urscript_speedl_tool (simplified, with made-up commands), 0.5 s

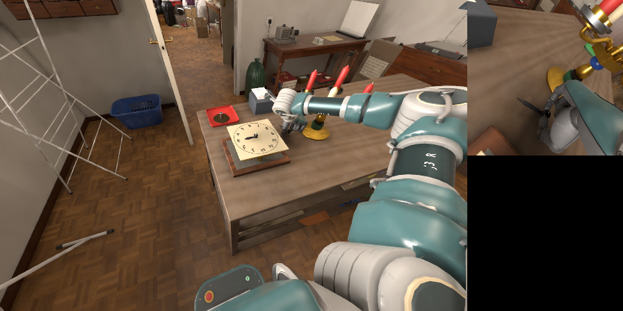R 251 484 536, 0 100 0, 84 0 55, 4, tips 18 33 106, 18 59 108, 6 44 63, -10 42 57, -22 42 51. Base. Head -20 50. Camera 1356, 0 77 64, 100 0 0

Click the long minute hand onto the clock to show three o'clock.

speedl(in_tool([0.033, -0.066, -0.116, 0.00, 0.00, 0.00]), a=5)
rq_move(255)
set_thumb([0.000, 0.000, 0.000])
set_index([0.000, 0.000, 0.000])
set_middle([0.000, 0.000, 0.000])
set_ring([-0.002, 0.002, -0.002])
set_little([0.000, 0.000, 0.000])
set_base([0.000, 0.000, 0.000])
set_head([0.00, 0.00])
